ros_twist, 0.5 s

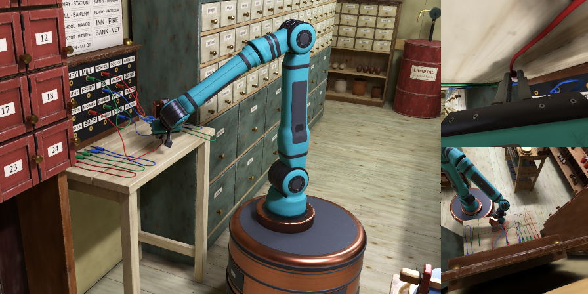R 546 247 25, 57 -51 -64, 66 75 0, 13. Camera -354 1794 678, 35 -86 -36, -92 -39 4

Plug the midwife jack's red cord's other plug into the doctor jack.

twist: {linear: {x: -0.080, y: -0.012, z: 0.210}, angular: {x: 0.01, y: 0.00, z: 0.68}}
gripper: {position: 0.000}
